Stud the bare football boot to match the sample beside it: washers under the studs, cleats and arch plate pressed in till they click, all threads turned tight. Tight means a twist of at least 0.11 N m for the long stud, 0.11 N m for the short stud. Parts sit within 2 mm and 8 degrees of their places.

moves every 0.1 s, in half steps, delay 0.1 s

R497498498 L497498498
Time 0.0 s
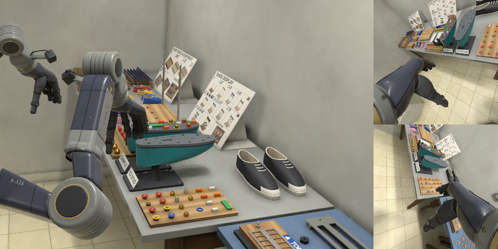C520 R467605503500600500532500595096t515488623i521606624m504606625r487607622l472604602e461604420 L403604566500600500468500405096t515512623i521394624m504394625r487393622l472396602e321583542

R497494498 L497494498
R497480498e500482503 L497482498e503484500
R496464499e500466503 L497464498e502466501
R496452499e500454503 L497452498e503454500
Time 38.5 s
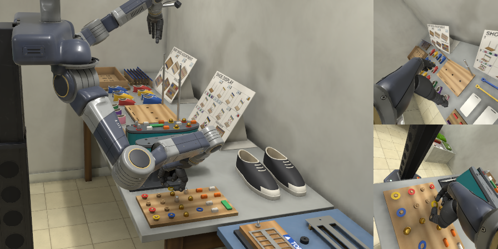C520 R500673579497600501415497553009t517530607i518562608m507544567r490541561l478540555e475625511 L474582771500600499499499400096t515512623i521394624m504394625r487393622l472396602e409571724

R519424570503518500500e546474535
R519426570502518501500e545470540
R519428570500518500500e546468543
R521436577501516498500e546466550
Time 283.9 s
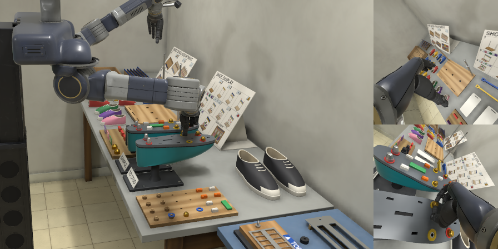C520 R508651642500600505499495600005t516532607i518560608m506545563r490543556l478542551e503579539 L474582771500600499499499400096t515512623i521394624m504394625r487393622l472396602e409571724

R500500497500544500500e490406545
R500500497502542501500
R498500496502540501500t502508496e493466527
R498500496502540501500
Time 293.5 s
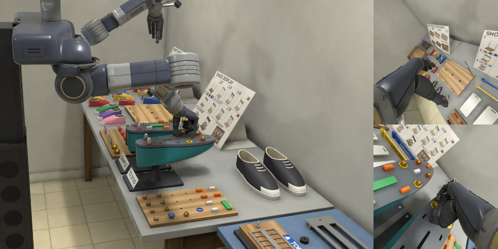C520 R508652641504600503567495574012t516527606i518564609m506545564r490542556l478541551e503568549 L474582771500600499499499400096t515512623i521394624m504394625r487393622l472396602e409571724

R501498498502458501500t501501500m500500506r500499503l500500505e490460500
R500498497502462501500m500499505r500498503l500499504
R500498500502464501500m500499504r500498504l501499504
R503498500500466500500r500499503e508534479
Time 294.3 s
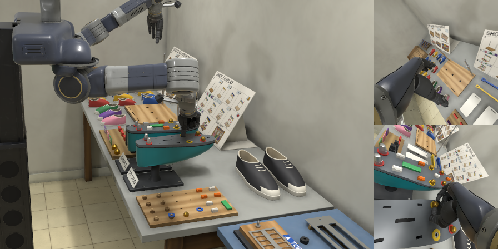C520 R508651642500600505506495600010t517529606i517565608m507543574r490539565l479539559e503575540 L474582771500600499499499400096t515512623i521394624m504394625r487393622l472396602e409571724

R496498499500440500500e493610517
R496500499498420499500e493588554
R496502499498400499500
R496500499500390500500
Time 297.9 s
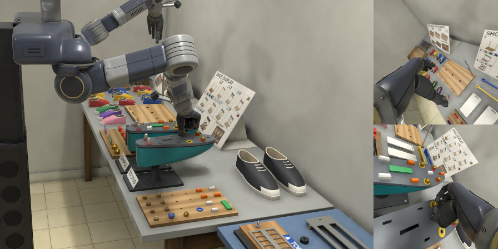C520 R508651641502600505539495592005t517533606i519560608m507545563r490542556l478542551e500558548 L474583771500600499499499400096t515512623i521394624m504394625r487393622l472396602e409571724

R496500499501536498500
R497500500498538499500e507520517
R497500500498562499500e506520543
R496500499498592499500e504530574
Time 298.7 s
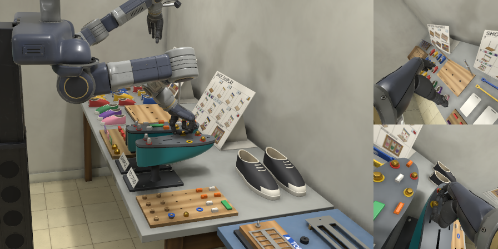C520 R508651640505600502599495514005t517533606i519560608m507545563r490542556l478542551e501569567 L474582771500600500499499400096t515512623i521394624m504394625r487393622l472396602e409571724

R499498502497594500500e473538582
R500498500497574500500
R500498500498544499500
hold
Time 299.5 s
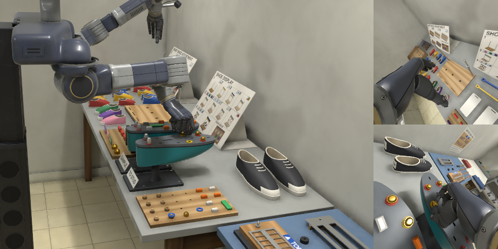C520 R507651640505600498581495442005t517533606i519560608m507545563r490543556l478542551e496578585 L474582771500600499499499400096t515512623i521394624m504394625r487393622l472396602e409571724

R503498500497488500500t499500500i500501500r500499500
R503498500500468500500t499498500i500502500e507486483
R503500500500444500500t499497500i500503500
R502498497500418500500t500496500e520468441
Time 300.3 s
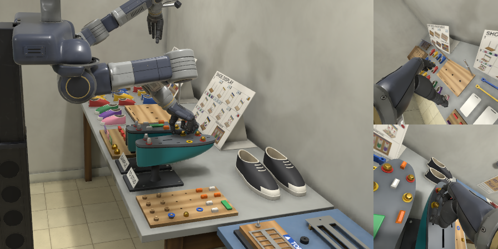C520 R508651641505600501598495520012t516528607i518564608m507545563r490542556l478542551e501569566 L474582771500600499499499400096t515512623i521394624m504394625r487393622l472396602e409571724

R500498500500394500500i499501500m500500506r500499506l500499503
R502498501501412498500m500500506r500499505l500499503e493468448
R503498500503440500500m500500506l501499505
R501496498503460500500m500499505r500500502l500500503
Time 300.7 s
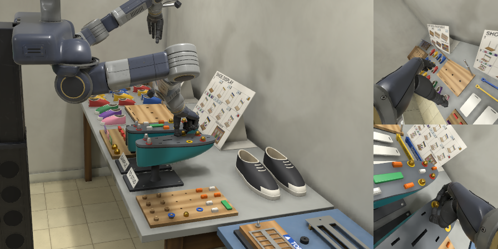C520 R508652641503600503557496582011t517529607i518565608m507545568r490541561l478540554e501562550 L474583771500600499499499400096t515512623i521394624m504394625r487393622l472396602e409571724

R500496497502466501500m500499504r500500502l500500503
R501498498500468500500r500500502
R502498501501468498500r500500502l500500502e505516489
R500500500501466498500r500500502
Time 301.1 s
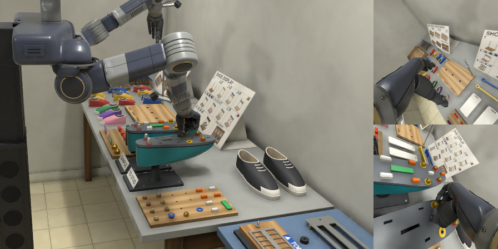C520 R508651641502600504532495595011t517529607i518565608m507544573r490541563l478540557e499556550 L474582771500600499499499400096t515512623i521394624m504394625r487393622l472396602e409571724

R498500499500460500500m500500501r500500502l501500501e521608444
R497498498500452500500t501500500l501499501e515640444
R498498496500446500500e504638466
R498498499500444500500e496618495
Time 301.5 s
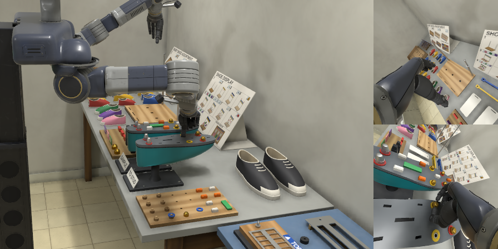C520 R508651642500600505503495600011t517529607i517565608m507544574r490541565l479540559e503576540 L474582771500600499499499400096t515512623i521394624m504394625r487393622l472396602e409571724

R497500500500434500500e491610526
R497500500498414499500
R497502498498396499500
R496500499500388500500
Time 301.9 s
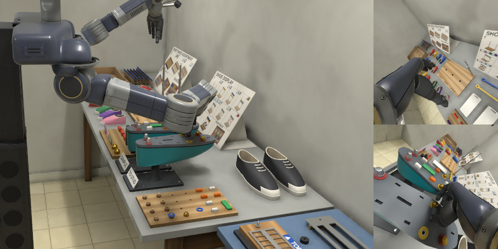C520 R508651642498600504454495588011t518529607i517565608m507544574r490541565l479539560e502598545 L474582771500600499499499400096t515512623i521394624m504394625r487393622l472396602e409571724

R493500500500396500500e493480633
R493496500500414500500
R497494498500440497500e484474587
R498496496500470497500
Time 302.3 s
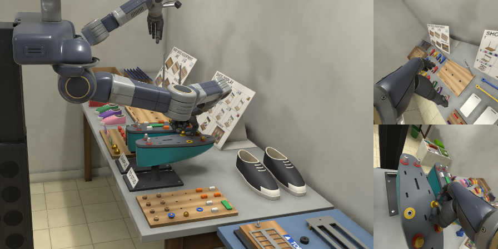C520 R507652642494600502406494533011t518529607i517565608m507544574r490541565l479539560e500596569 L474583771499600499499499400096t515512623i521394624m504394625r487393622l472396602e409571724

hold
R501498496
hold
Rt500505500i501494500
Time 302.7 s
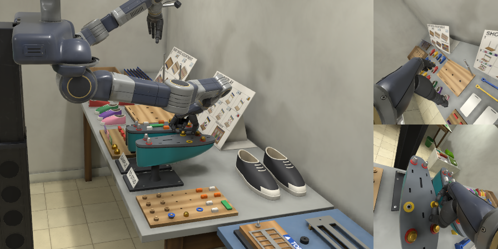C520 R507651642495600502402495521011t518529607i517565608m507544574r490541565l479539560e499594574 L474582771500600499499499400096t515512623i521394624m504394625r487393622l472396602e409571724

R500498497500502500500
R500498497500504500500i501494500
R498498496500506500500t500499499i500498499
R498498496500508500500t500502498i501495497m500500498r500500499l500500499
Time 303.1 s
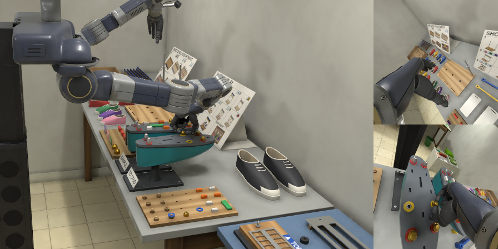C520 R507651642495600501403495522006t518532607i518561609m507544574r490541565l479539560e499594574 L474583771500600499499499400096t515512623i521394624m504394625r487393622l472396602e409571724

R498500496500512500500t500507496i501492495m500500497r500500497l500500497
R500498497500524500500t501509496i502491495m500500497l501500497
R501498496501546498500t501509496i501490495m500500497r500500497e513508440
R501498496501568498500t501509496m500500497r500500497l501501498
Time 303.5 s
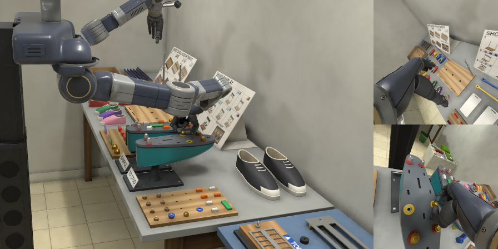C520 R507651642495600501406495533005t517532606i518560608m507544572r490541563l479539557e500595570 L474583771500600499499499400096t515512623i521394624m504394625r487393622l472396602e409571724

R502498494500592500500m500500497l500500498e510510394
R502498494502602501500i502490495m500500497r500500497l500500498
R501498496502598501500m500500497l500500498e499486406
R501498496502590501500m500500497r500501497l500501498e500458431
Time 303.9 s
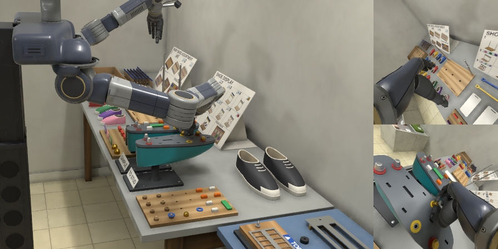C520 R508651642498600504443496582004t517533606i518560608m507544568r490540560l479539555e502597548 L474582771500600499499499400096t515512623i521394624m504394625r487393622l472396602e409571724

R500498497503576500500
R500498497501560498500m500500497l500501498e502442480
R500500497500552500500m500501498r499501498
R500500497500550500500e502428514
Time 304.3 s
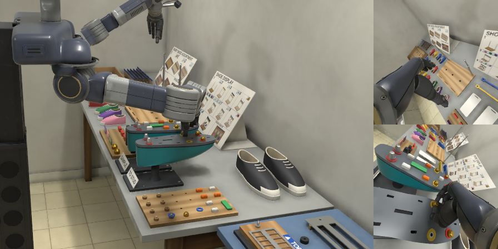C520 R508651642500600505496495600004t518533606i518560608m507544565r490541557l479541552e502586537 L474582771500600499499499400096t515512623i521394624m504394625r487393622l472396602e409571724

R498500496500550500500
R497500498502552501500
R497500498502552501500
R497500498502552501500e504510518
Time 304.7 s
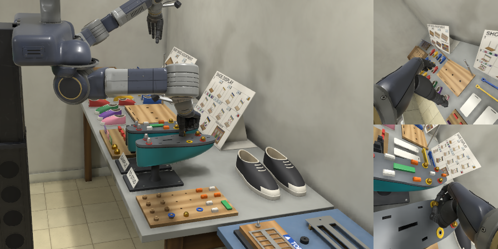C520 R508651641502600505533495594005t517532606i518560608m507545563r490542556l478541551e503573540 L474582771500600499499499400096t515512623i521394624m504394625r487393622l472396602e409572723

R498500499500552500500
R498500499500568500500
R498500499500592500500e506532571
R498500499500608500500e500526603
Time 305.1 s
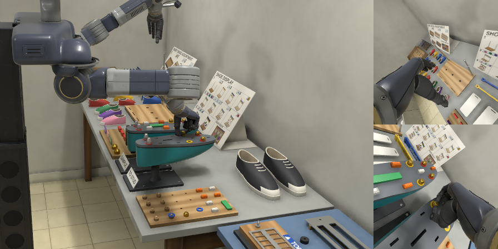C520 R508651641504600504569495572005t517533606i518560608m507545563r490542556l478541551e504577546 L474582771500600499499499400096t515512623i521394624m504394625r487393622l472396602e409571724

R498500499500614500500
R498500499500614500500e482534615
R498500499500612500500
R498500499497602500500e470532590
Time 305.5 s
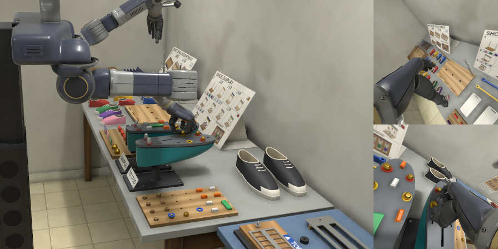C520 R508651641505600501600495500005t516532607i518559608m507545563r490542556l478541551e502583567 L474582771500600499499499400096t515512623i521394624m504394625r487393622l472396602e409571724

R500500497497582500500e472510573
R500500497499554502500e481494548
R500500497499524502500t504509495i502491495m500500499r500501500l500501499
hold
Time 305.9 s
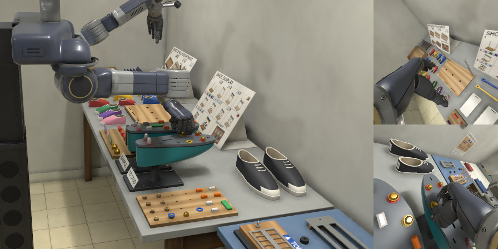C520 R507651641505600498583494444005t516532607i518560608m507545563r490542556l478541551e497586582 L474583771500600499499499400096t515512623i521394624m504394625r487393622l472396602e409571724

hold
hold
R501500498499496502500t502505498i501495498
R501500498499486502500t499500500i500499500
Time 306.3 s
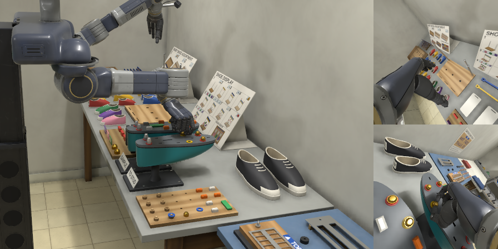C520 R507651640505600497581494442005t517532607i518560608m507545562r490543556l478542551e497586583 L474582771500600499499499400096t515512623i521394624m504394625r487393622l472396602e409571724

R502500497499464502500t500498500i500501500e511486478
R502500497499440502500t500497500i500503499
R502500497499414502500t500496501i499504499e525470427
R502500494500396500500t500497501
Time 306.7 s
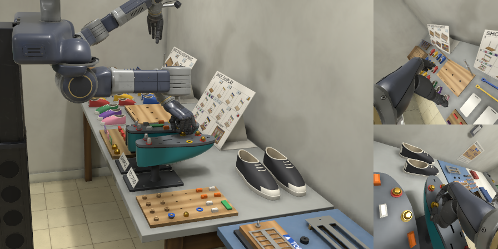C520 R508651641506600498594494465008t516530607i518561608m507545562r490543556l478542551e499583578 L474583771500600499499499400096t515512623i521394624m504394625r487393622l472396602e409571724

R499500494500388500500t500498499i500502500e521468395
R498500496499386502500
R500498497499392502500e503472399
R500500497502400501500t501502500i500501500m500499505r500500503l500499501
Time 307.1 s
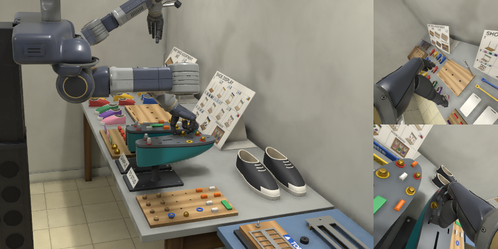C520 R508651641505600502590495544012t516527606i518564608m507545562r490543556l478542551e504577556 L474582771500600499499499400096t515512623i521394624m504394625r487393622l472396602e409571724

R498498499502416501500m500498507r500499504l501498505e493468444
R500498500502440501500i499500500m500499509r500497505l500498504e492454480
R500498500502454501500r500498505l501499506
R500498500502458501500m499501504r500500504
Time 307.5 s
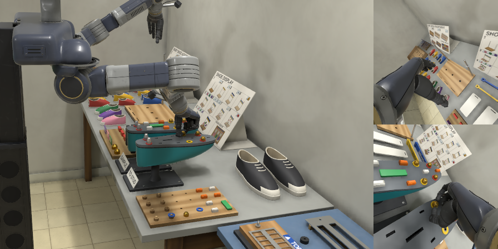C520 R508652641503600504548495588010t517529606i518565608m507543569r490541560l478540554e502569544 L474582771500600499499499400096t515512623i521394624m504394625r487393622l472396602e409571724

R501498498502460501500m499500503r500501503l501499504
R501498498501458498500r500500502l500500502
R498498499501452498500m500500501e508596461
R498498499500448500500r500499501e504626466
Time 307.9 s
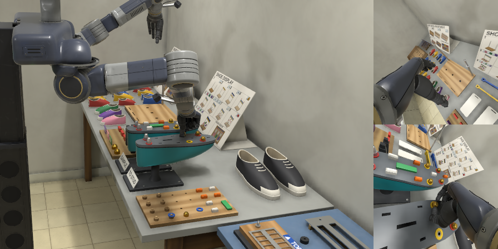C520 R509651642501600505518495598010t517529606i517565608m506543574r490541565l479539559e502568542 L474583771500600499499499400096t515512623i521394624m504394625r487393622l472396602e409571724

R498500499500446500500e497622488
R496500499500444500500r500500501e492608511
R497498500500428500500e489600543
R497500498498408499500
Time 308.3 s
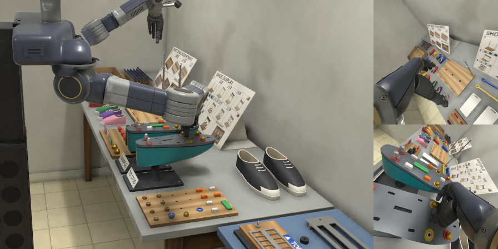C520 R508651642499600505479495598010t517529606i517565608m506543574r490540566l478539559e502593539 L474582771500600499498499400096t515512623i521394624m504394625r487393622l472396602e409571724

R497502498498396499500
R496500499500390500500
R496498499500400500500e491472626
R496496499500422500500e487462608
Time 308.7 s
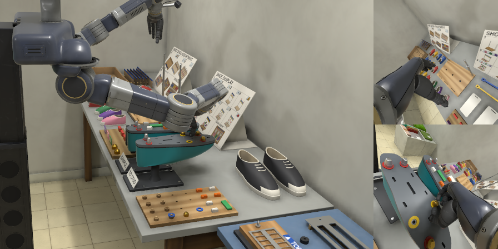C520 R508652642496600503419494558010t517529606i517565608m506543574r490540566l478539559e501601559 L474583771500600499499499400096t515512623i521394624m504394625r487393622l472396602e409571724

R497494498500450497500
R498496496
hold
hold
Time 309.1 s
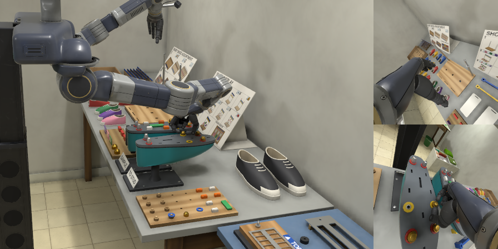C520 R507651642495600502403494522010t517529606i517565608m506543574r490540566l478539559e499596573 L474583771500600499499499400096t515512623i521394624m504394625r487393622l472396602e409571724

hold
hold
Rt500505500i500495500
R497498498500502500500
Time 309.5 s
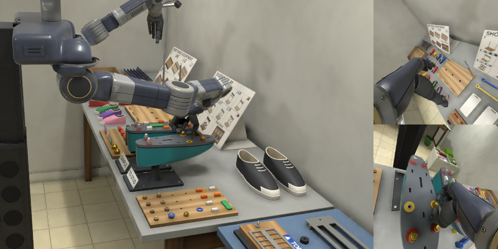C520 R507651642495600501403495522010t517529606i517565608m506543574r490540566l478539559e499595574 L474583771500600499499499400096t515512623i521394624m504394625r487393622l472396602e409571724

R497498498500504500500i501495500
R498500496500506500500t500498499i500499499
R498500496500512500500t501502498i501496498m500500499r500500499
R498500496500520500500t501506496i501493496m500500497r500500497l501500498
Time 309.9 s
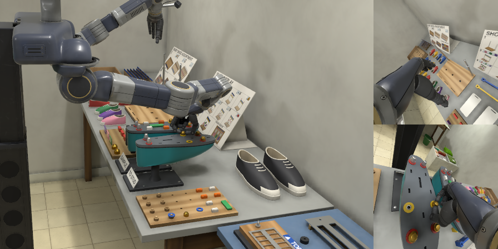C520 R507651642495600501403495525006t517532607i518561608m506543574r490540566l478539559e499596573 L474583771500600499499499400096t515512623i521394624m504394625r487393622l472396602e409571724

R500498497500538500500t501509496i501491496
R501498496500560500500i501492496m500500497r500500497l501500497e510516424
R501498496501584498500t501509496i501491496m500500497r500500497
R501498496501602498500m500500497l501500498e503514386
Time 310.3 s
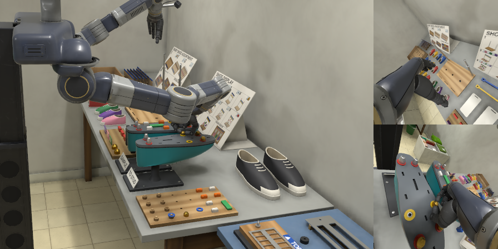C520 R508651642496600502414495551004t517532606i518560607m506543571r490540563l479540557e501598562 L474583771500600499499499400096t515512623i521394624m504394625r487393622l472396602e409571724

R501498496503602500500i502491496m500500497r500500497l500500498
R500498497503596500500m500500497l500500498e501460420
R498498499502580501500e507418449
R497498498502558501500m500500497r500501497l500501498e508404481
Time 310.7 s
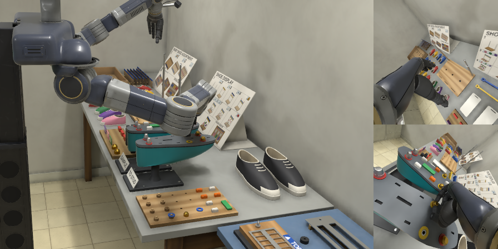C520 R508651642499600504471496596004t517533606i519560608m506543567r490540560l479540554e502597540 L474582771500600499499499400096t515512623i521394624m504394625r487393622l472396602e409571724

R497500498502544501500e507404505 Le501500498
R498500499500538500500e501400526
R498500499500538500500m500501499r500501499l500501498e495398538
R498500499500538500500
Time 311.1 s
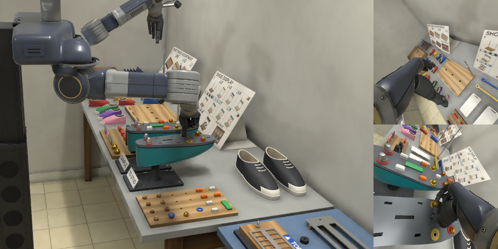C520 R508651641501600505508495600004t517533606i519560608m506543564r490541557l478541552e503575540 L474583771500600499499499400096t515512623i521394624m504394625r487393622l472396602e409571724

R498500499500538500500
R497500498500538500500t502508496m500501499r499501499
R496500499500538500500
R497500500500538500500
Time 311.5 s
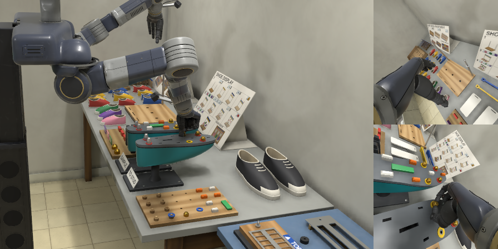C520 R508651641502600505535495594005t517533606i519560608m506544563r490542556l478541551e500559548 L474583771500600499499499400096t515512623i521394624m504394625r487393622l472396602e409571724

R498500499502538501500e508528506
R498500499502538501500
R497500500500556500500e507526532
R497500500500586500500
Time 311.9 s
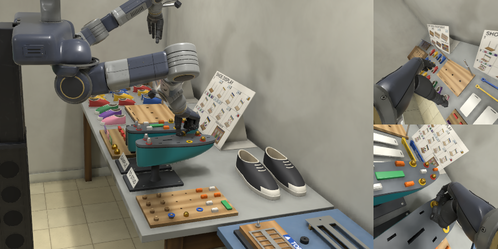C520 R508651641503600504559495580005t517533606i519560608m506545563r490542556l478541551e502564549 L474582771500600499499499400096t515512623i521394624m504394625r487393622l472396602e409571724

R497500500500608500500e501536592
R497500500500614500500
R497500500498614499500e483534610
R499500502498614499500
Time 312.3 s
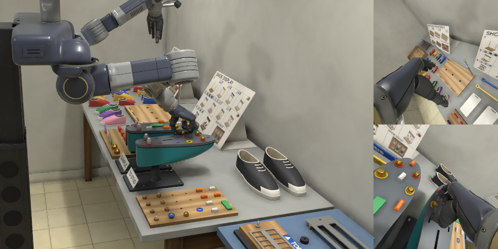C520 R508651640505600502598495521005t516533606i519560608m506545563r490542556l478541551e502570565 L474582771500600500499500400096t515512623i521394624m504394625r487393622l472396602e409571724

R499500502498602499500e474538585
R498500499499580502500t504509496r500501500
R498500499499552502500
R501500498499524502500
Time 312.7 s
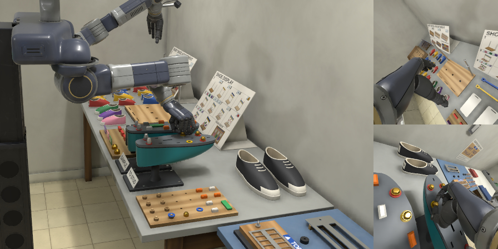C520 R507651641505600498587494451005t516533606i519560608m506545563r490542556l478541551e497577583 L474582771500600499499499400096t515512623i521394624m504394625r487393622l472396602e409571724

R501500498
hold
hold
R501500498499496502500t502505498i500495498
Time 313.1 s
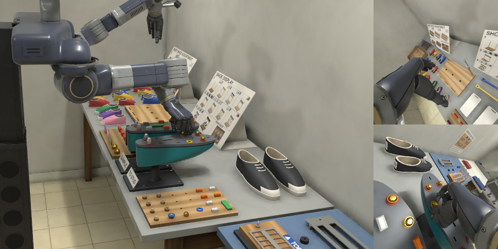C520 R507651641505600497582495443005t516533606i519560608m506545563r490543556l478541551e496579585 L474582771500600499499499400096t515512623i521394624m504394625r487393622l472396602e409571724

R501500498499486502500t499500500i500499500
R501500498500464500500t500498500i500501500e510482475
R502500497500438500500t500497500i500503500
R502500497499412502500t501496501i500503499e522468435
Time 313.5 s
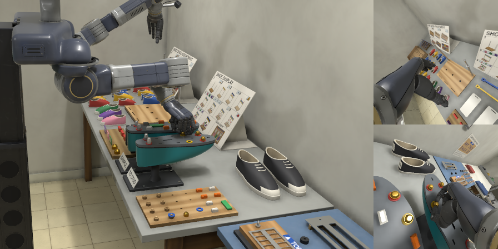C520 R508651641506600498589494454006t515532607i518561609m506545563r490543556l478541551e497577582 L474583771500600499499499400096t515512623i521394624m504394625r487393622l472396602e409571724

R503500495499394502500
R501498496500386500500t500498500e520464396
R499498494500384500500
R500500497500390500500t499499499e505474400
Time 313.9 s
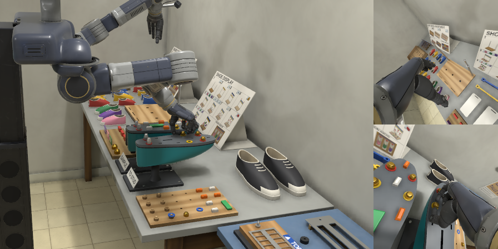C520 R508651641505600501596494527012t516528607i518564608m506545563r490543556l478541551e502570564 L474583771500600499499499400096t515512623i521394624m504394625r487393622l472396602e409571724

R498500499500398500500t501501499i500501500m500499504r500498503l500499503
R500498500502418501500m500499506r500497504e491466457
R503496500502444501500i499501500m500500506r500498506l501498506
R501496498502462501500t501501500m500500506r500500504l501499504
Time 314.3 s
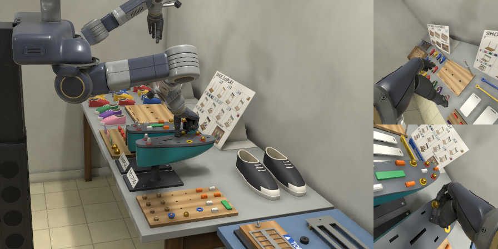C520 R508652641503600503553495585011t516528606i518565608m506544566r490541559l478541553e502563549 L474582771500600499499499400096t515512623i521394624m504394625r487393622l472396602e409571724

R500498500502466501500m500500505r500500503l500500502
R500498500502468501500m500499504r500500502l500500502
R501498498501468498500m500500502r500500502
R500500497501466498500m500500502r500500502e518582451
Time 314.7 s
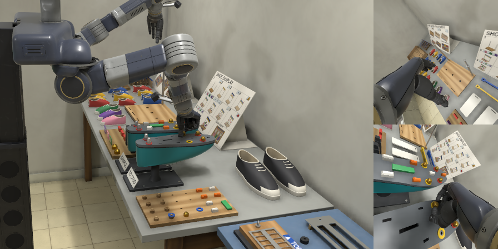C520 R508652642501600505528495596010t517529606i517565608m506544573r490540563l478540557e500558549 L474583771500600499499499400096t515512623i521394624m504394625r487393622l472396602e409571724

R498498499500458500500m500500501r500500502l501500502e518624444
R498498499500448500500e509642460 Le503498500
R498498499500440500500e499632487
R498500499500436500500e492618514
